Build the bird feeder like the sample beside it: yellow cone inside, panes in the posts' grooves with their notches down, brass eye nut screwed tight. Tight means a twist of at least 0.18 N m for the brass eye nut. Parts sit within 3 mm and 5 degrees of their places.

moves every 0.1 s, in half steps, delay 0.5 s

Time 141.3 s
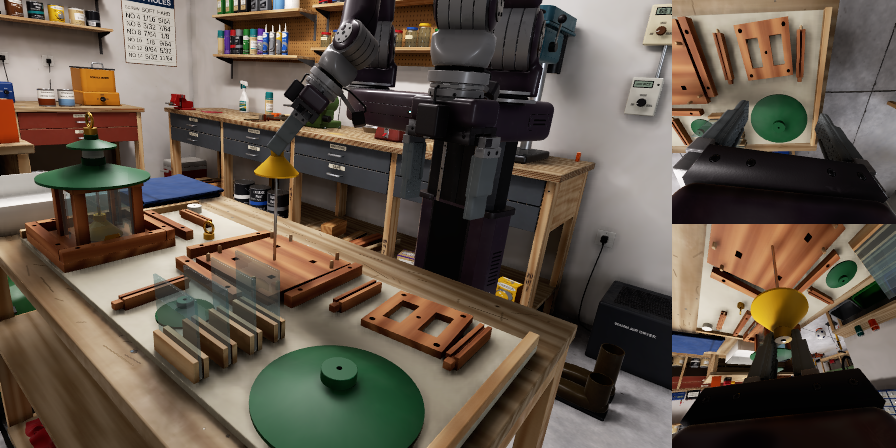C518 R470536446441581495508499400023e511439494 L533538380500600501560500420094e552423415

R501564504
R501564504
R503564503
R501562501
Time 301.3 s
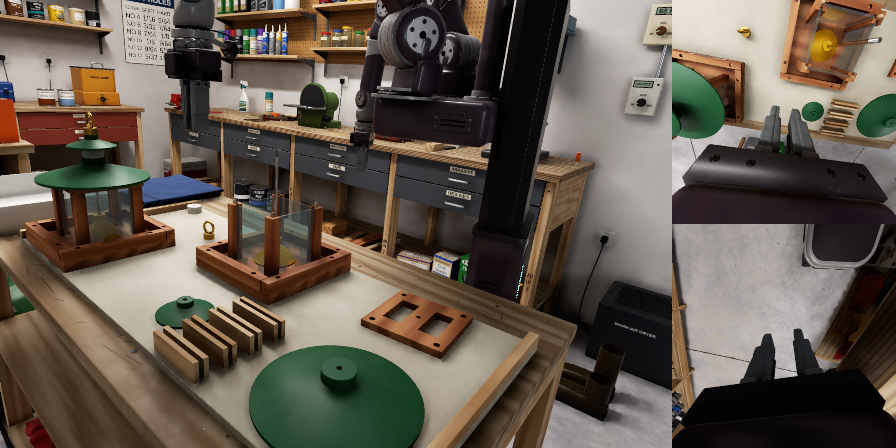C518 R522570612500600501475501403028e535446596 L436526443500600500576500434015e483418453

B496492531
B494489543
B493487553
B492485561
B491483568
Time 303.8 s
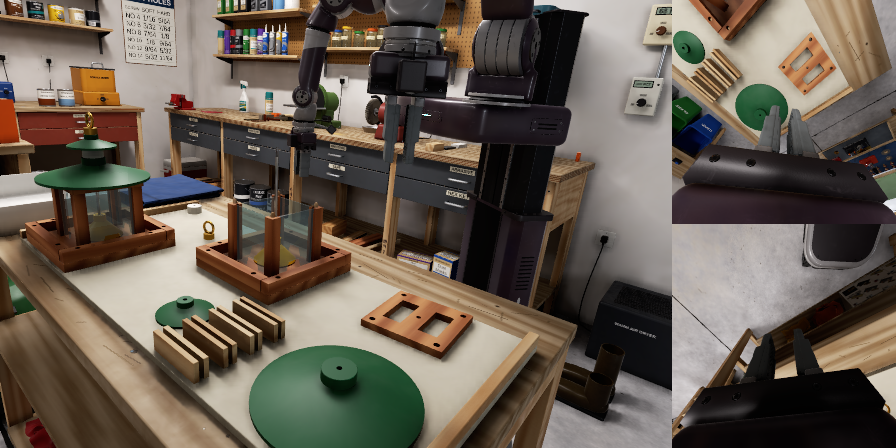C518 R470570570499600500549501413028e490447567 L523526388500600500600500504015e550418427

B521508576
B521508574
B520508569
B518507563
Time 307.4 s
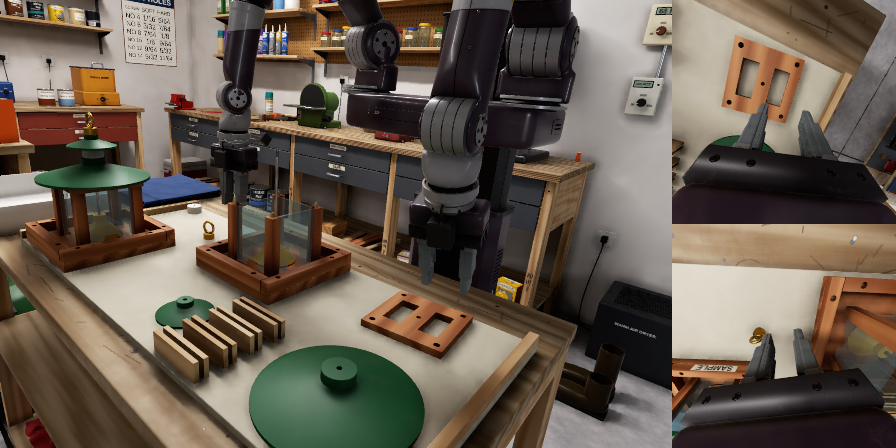C518 R443570481499600500589501454028e462446491 L539572392517596523585497447044e545452399

L503516506
hold
L503500500
hold
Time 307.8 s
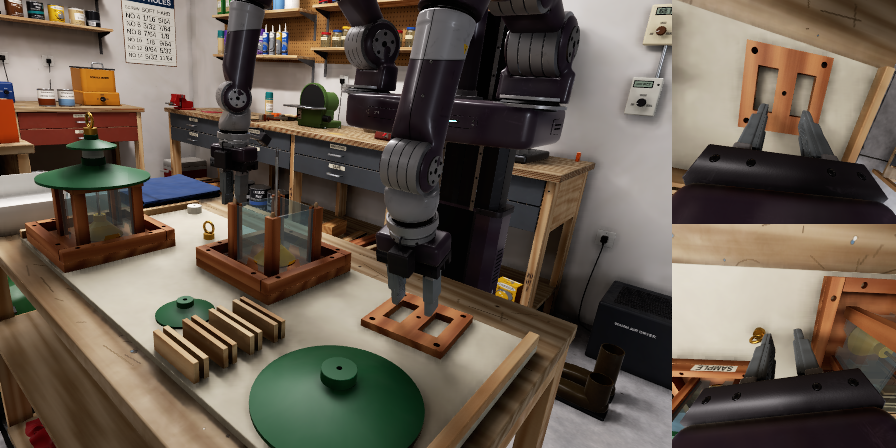C518 R443570481499600500589501454028e462446491 L534584397518595525582499442044e539463400

hold
hold
hold
hold
hold
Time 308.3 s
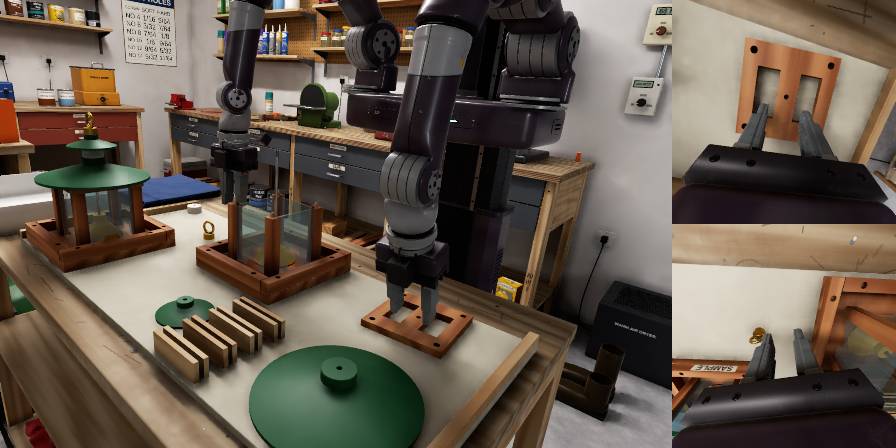C518 R443570481499600500589501454028e462446491 L534586397517595524582500443044e539465400

L503500500
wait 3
L503506503
L504514504
L507522507
L507524507
L504518504
L503510503
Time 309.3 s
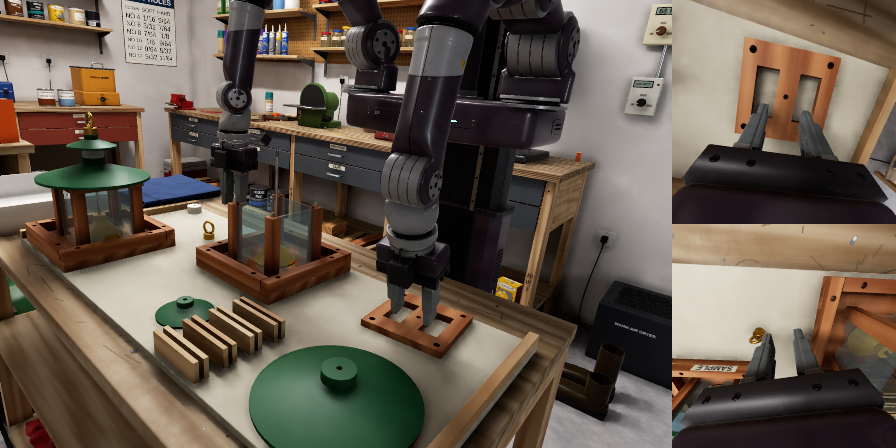C518 R443570481499600500589501454028e462446491 L534587397517595524582500443044e539465400

L504504502
hold
hold
L501498501499502501460
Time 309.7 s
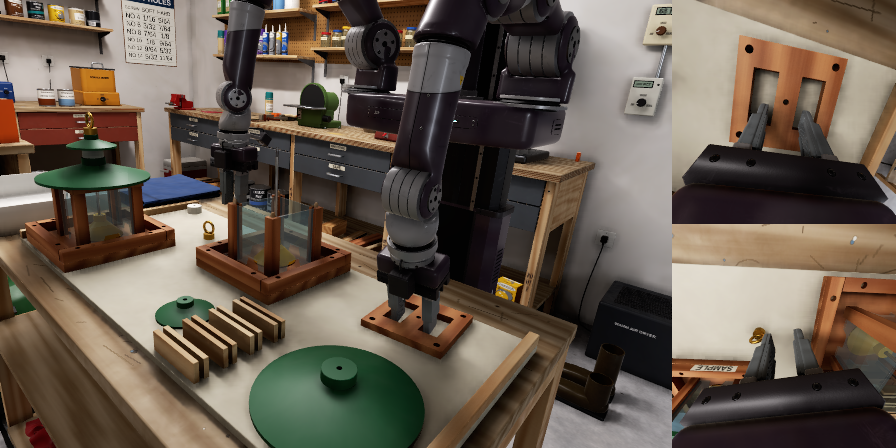C518 R443570481499600500589501454028e462446491 L535591399518595525582500443044e539469399

L501498501500502500460
L501498501500500500460
L500498500500500500490
L501498501500500500490
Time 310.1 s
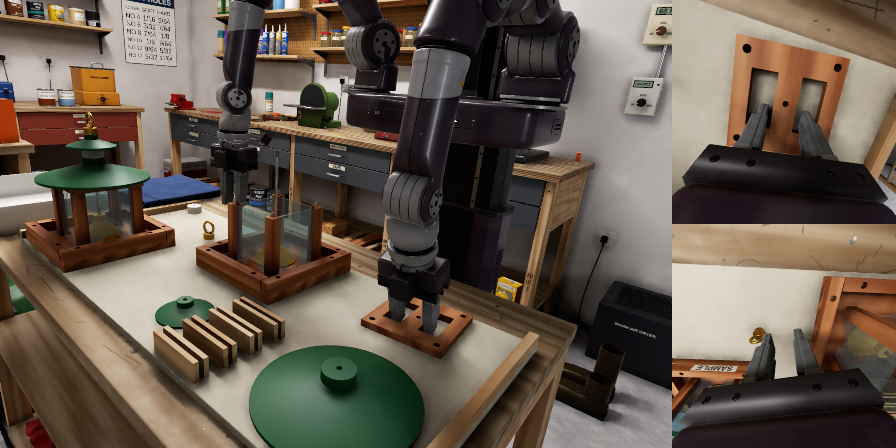C518 R443570481499600500589501454028e462446491 L536592399517595524582500443044e539470399

L501498501500500500490
hold
hold
hold
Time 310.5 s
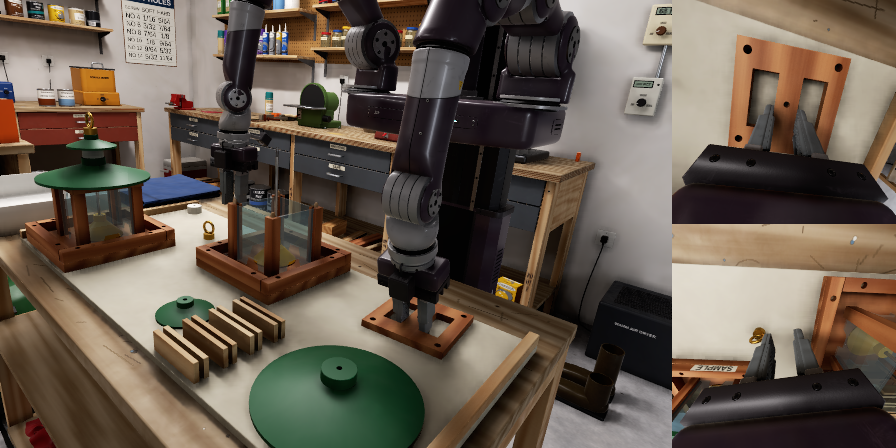C518 R443570481499600500589501454028e462446491 L535592399517595524581500442029e539470399

hold
L503486500
L501468501499498501500
L496444504499490501500
L488424511497482500500
L473402524496468501500
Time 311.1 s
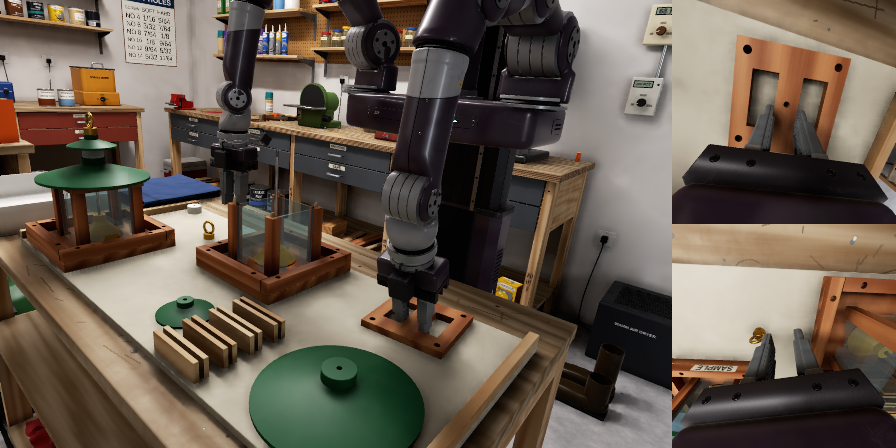C518 R443570481499600500589501454028e462446491 L535592399518595524581500442029e539470399

L459390535496454501500
L447386543496444501500
L440388550496436501500
L434394555497430503500
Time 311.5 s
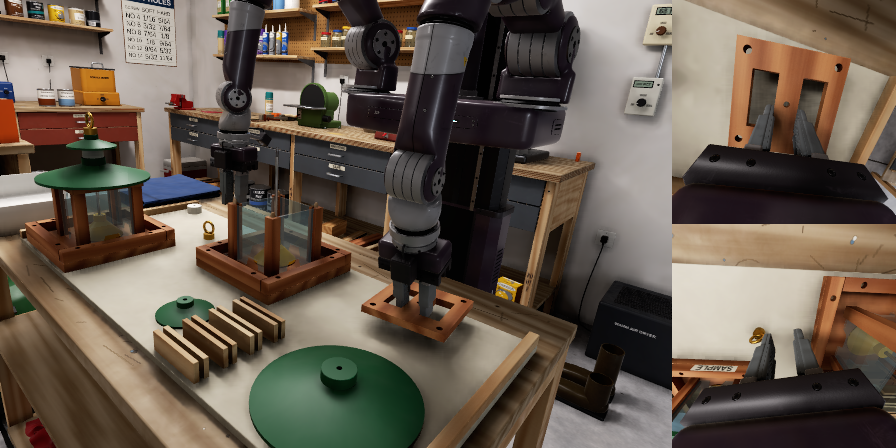C518 R443570481499600500589501454028e462446491 L534581400515596523585499448029e540459402

L430398556498428504500
L424404559503428506500
L419410563505428506500
L415420567507432505500
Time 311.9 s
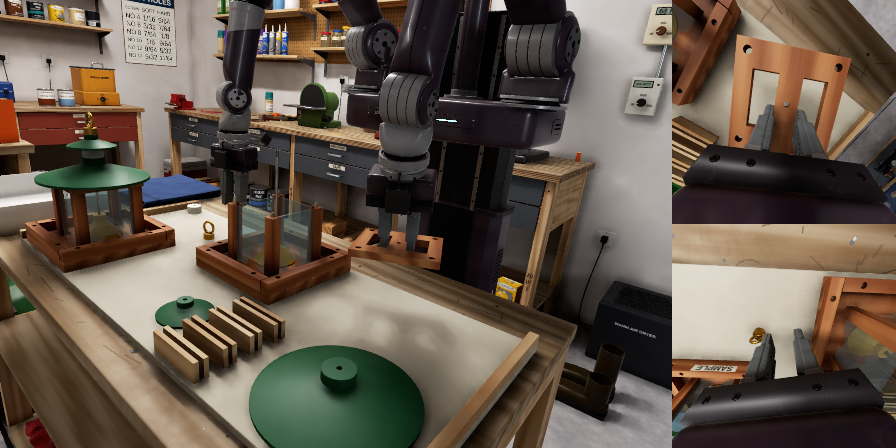C518 R443570481499600500589501454028e462446491 L523557408505597522599498486029e541437414

L410430571508440506500
L409446572508450506500
L413462568508460506500
L424478562507474505500
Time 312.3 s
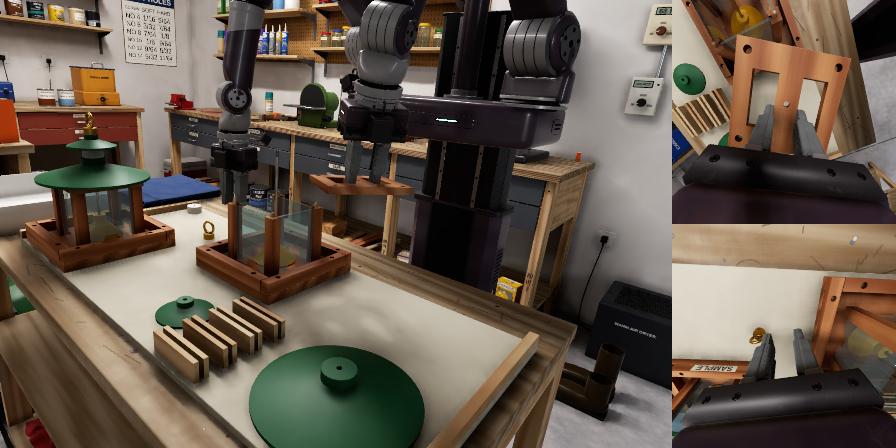C518 R443570481499600500589501454028e462446491 L506537421491598520592501539029e544422429

L435490554504484502500
L454508539
L472520526
L487522512
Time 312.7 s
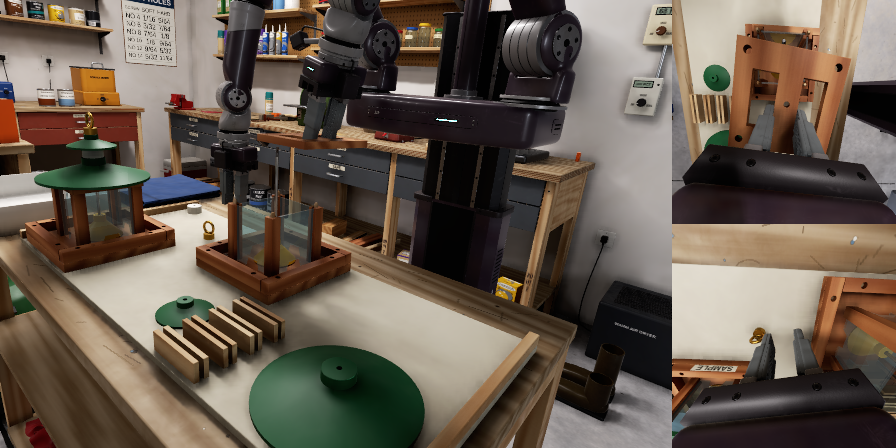C518 R443570481499600500589501454028e462446491 L487525436480596518571501571029e542417440

L498516504
L503508500
hold
hold
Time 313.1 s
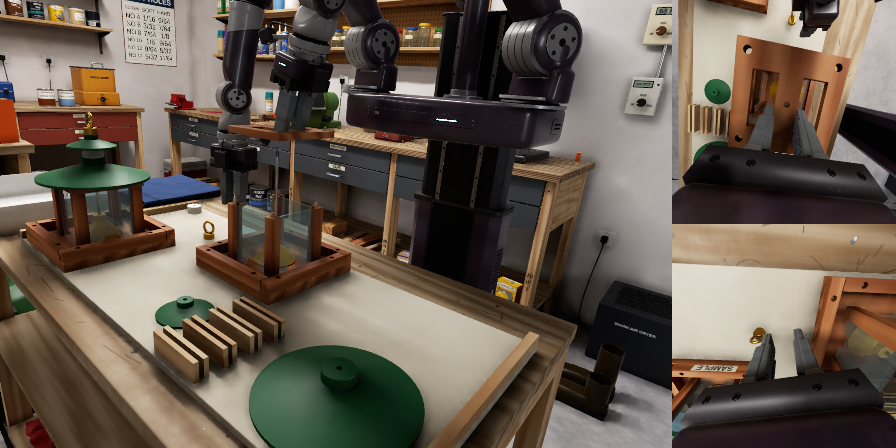C518 R443570481499600500589501454028e462446491 L476527445479596518565500576029e536421445

L503498500
hold
hold
hold
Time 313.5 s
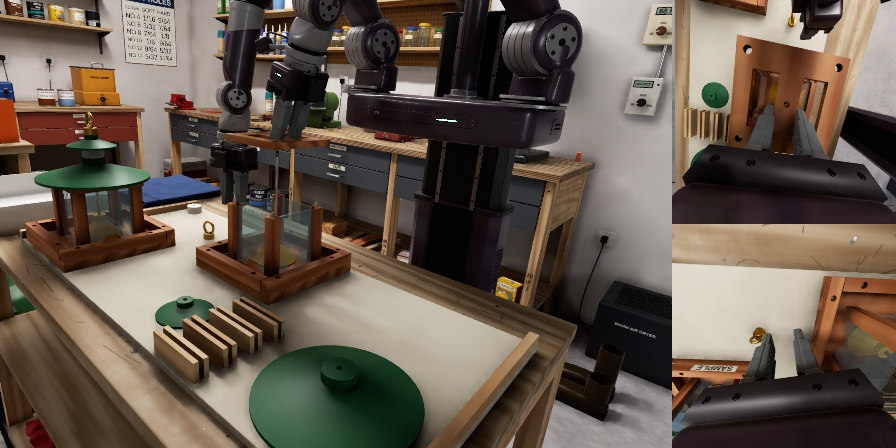C518 R443570481499600500589501454028e462446491 L476529445479596519565500576029e535423445

L503498500
hold
L503502500501500501500
L501508501
L500510500
L503510500
L504508499
L503508500
L503510500
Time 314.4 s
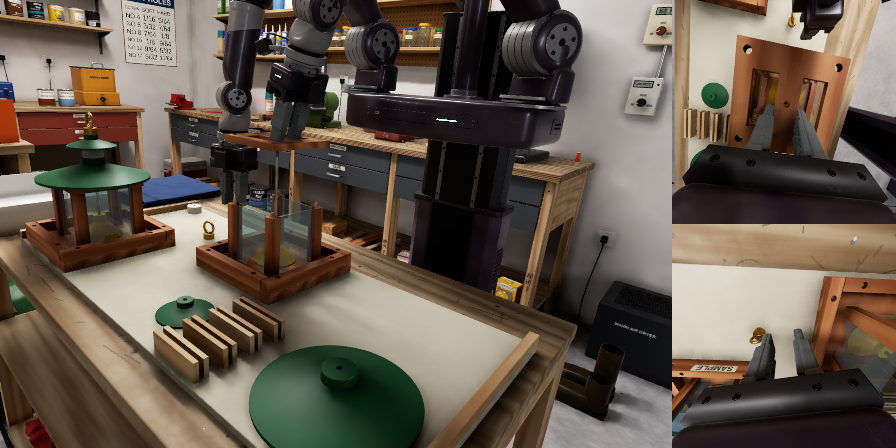C518 R443570481499600500589501454028e462446491 L476530445478596519565500576029e535423444

L504510502
L503508500
L503508500
L503508500
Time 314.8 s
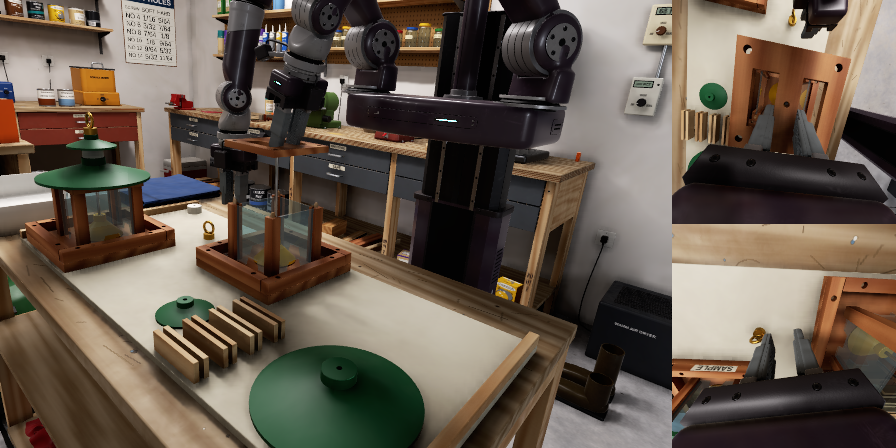C518 R443570481499600500589501454028e462446491 L475533445478596519565500576029e533424444

L503508500
hold
hold
hold
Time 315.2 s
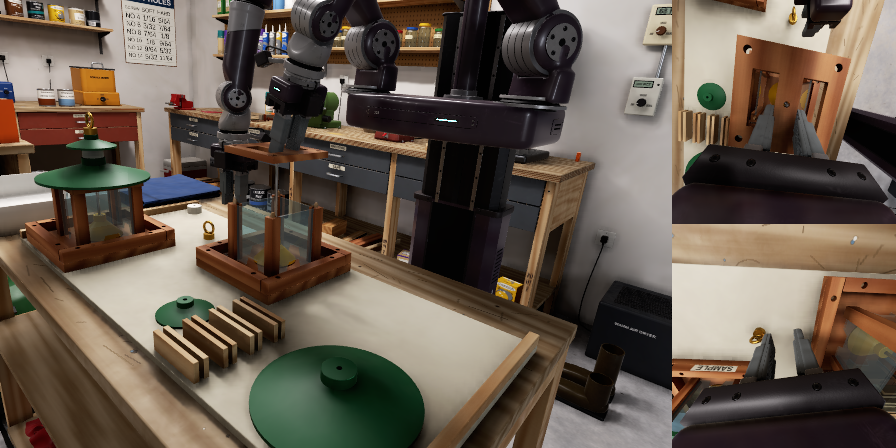C518 R443570481499600500589501454028e462446491 L475535445478596519565500576029e532426444

hold
L503510500
L503526500
L503542500
